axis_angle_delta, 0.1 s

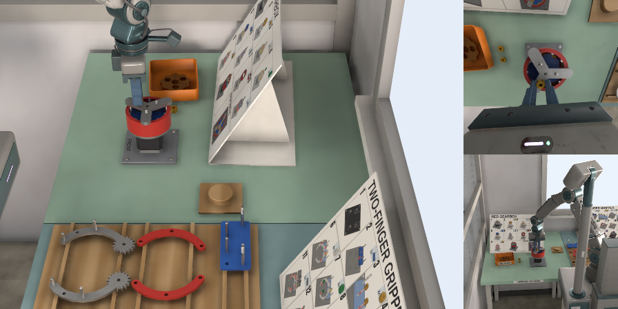R 409 338 129, 0 0 -100, 10 -100 0, 17. Base. Camera 631 -1023 1104, -1 77 -64, 100 1 0

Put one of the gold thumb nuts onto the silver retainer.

position: 0.2 0.1 -0.1; rotation: 0.02 -0.01 -1.00 27.0; gripper: 1.0
base: 0.0 0.0 0.0
